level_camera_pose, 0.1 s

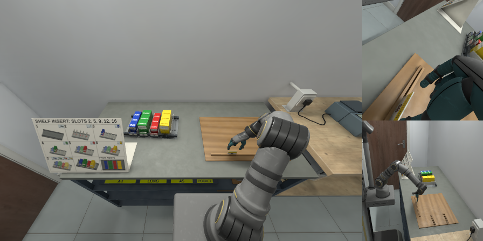R 296 608 373, 0 99 -10, -100 0 0, 34, tips 13 7 105, 13 71 105, 5 36 62. Base. Head 0 46. Camera 682, 0 72 70, 100 0 0
R574652343500599490400500500034t500500500i500500500m500500500 B500500500 E500500

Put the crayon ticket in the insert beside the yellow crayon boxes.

R574652343500600490400500500035i500501500m500500499
